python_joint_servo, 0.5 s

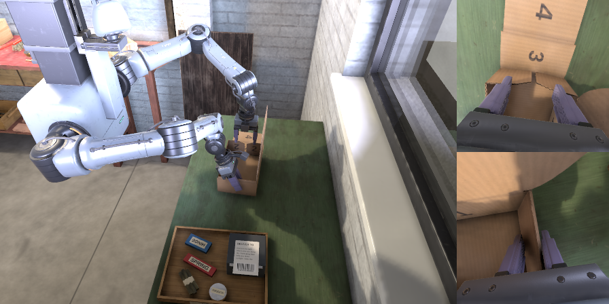R joints 102 -5 -120 88 -68 -13 7, 524 29 47, 43 -11 -89, -7 -99 9, 30. L joints 106 38 -119 93 -70 12 49, 532 260 84, 0 -1 -100, 100 -8 0, 70. Torso joints 557. Base. Camera 586 -843 1000, -9 74 -67, 99 11 0
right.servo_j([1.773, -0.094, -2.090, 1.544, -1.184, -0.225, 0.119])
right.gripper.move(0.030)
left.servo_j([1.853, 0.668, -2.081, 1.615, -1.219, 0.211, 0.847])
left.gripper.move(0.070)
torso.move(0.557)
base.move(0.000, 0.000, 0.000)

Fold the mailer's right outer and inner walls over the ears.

right.servo_j([1.734, -0.109, -2.128, 1.522, -1.183, -0.240, 0.112])
right.gripper.move(0.016)
left.servo_j([1.839, 0.669, -2.087, 1.623, -1.213, 0.201, 0.855])
left.gripper.move(0.071)
torso.move(0.555)
base.move(0.000, 0.000, -0.001)
